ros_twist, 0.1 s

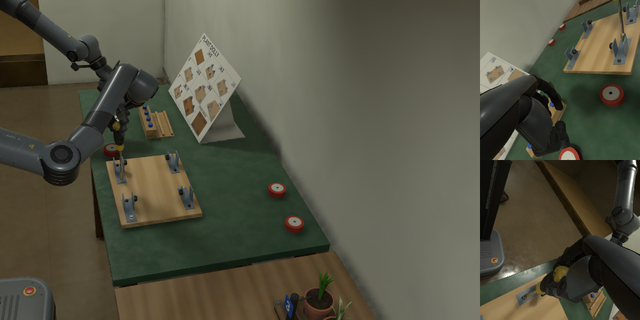R 507 45 1040, 2 4 -100, -64 76 2, 24, tips 21 27 126, 25 67 126, 6 67 121, -14 43 56. L 495 373 945, 1 1 -100, -86 50 0, 8, tips 17 -29 107, 25 -64 109, 6 -44 75, -13 -40 67. Base. Camera 485 -1478 2022, 22 78 -58, 97 -20 9

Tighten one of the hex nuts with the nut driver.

right_twist: {linear: {x: -0.024, y: 0.005, z: -0.027}, angular: {x: 0.00, y: 0.01, z: -1.30}}
right_gripper: {position: 0.009}
right_thumb: {thumb_x: 0.000, thumb_y: 0.000, thumb_z: 0.000}
right_index: {index_x: 0.000, index_y: 0.000, index_z: 0.000}
right_middle: {middle_x: 0.000, middle_y: 0.000, middle_z: 0.000}
right_ring: {ring_x: 0.000, ring_y: 0.000, ring_z: 0.000}
left_twist: {linear: {x: 0.000, y: 0.000, z: 0.000}, angular: {x: 0.00, y: 0.00, z: 0.00}}
left_gripper: {position: 0.008}
left_thumb: {thumb_x: 0.000, thumb_y: 0.000, thumb_z: 0.000}
left_index: {index_x: 0.000, index_y: 0.000, index_z: 0.000}
left_middle: {middle_x: 0.000, middle_y: 0.000, middle_z: 0.000}
left_ring: {ring_x: 0.000, ring_y: 0.000, ring_z: 0.000}
cmd_vel: {linear: {x: 0.000, y: 0.000}, angular: {z: 0.00}}
